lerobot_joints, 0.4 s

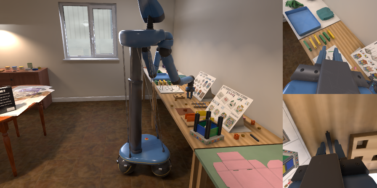R joints -24 28 62 0 -90 128, 556 -8 813, 0 0 -100, -97 25 0, 32. L joints 30 20 142 0 -112 0, 481 448 1195, 66 38 -65, 50 -87 0, 26. Torso joints 714. Base. Camera -758 -1672 1523, 37 87 -31, 92 -39 1
{"right_j1.pos": -23.6, "right_j2.pos": 27.8, "right_j3.pos": 62.1, "right_j4.pos": 0.0, "right_j5.pos": -89.8, "right_j6.pos": 128.2, "right_grip.pos": 34, "left_j1.pos": 30.2, "left_j2.pos": 20.0, "left_j3.pos": 141.7, "left_j4.pos": 0.2, "left_j5.pos": -112.1, "left_j6.pos": 0.0, "left_grip.pos": 28, "t1.pos": 714.0, "forward.pos": 0.0, "left.pos": 0.0, "turn_left.pos": 0.0}

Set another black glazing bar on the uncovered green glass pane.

{"right_j1.pos": -23.5, "right_j2.pos": 27.8, "right_j3.pos": 62.0, "right_j4.pos": 0.0, "right_j5.pos": -89.7, "right_j6.pos": 128.2, "right_grip.pos": 0, "left_j1.pos": 30.2, "left_j2.pos": 20.0, "left_j3.pos": 141.7, "left_j4.pos": 0.2, "left_j5.pos": -112.1, "left_j6.pos": 0.0, "left_grip.pos": 28, "t1.pos": 714.0, "forward.pos": 0.0, "left.pos": 0.1, "turn_left.pos": 0.0}
